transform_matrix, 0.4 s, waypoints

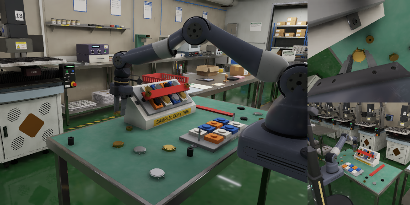R 673 241 81, 1 9 -100, -100 7 0, 40. Base. Camera -129 871 404, 66 -70 -27, -72 -69 3
matrix: -0.068 -0.998 0.009 0.673 -0.994 0.069 0.087 0.241 -0.087 -0.003 -0.996 0.081; gripper: 0.040
base: 0.000 0.000 0.000

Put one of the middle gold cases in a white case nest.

matrix: 0.432 -0.901 -0.040 0.591 -0.898 -0.434 0.077 0.222 -0.086 0.003 -0.996 0.095; gripper: 0.029
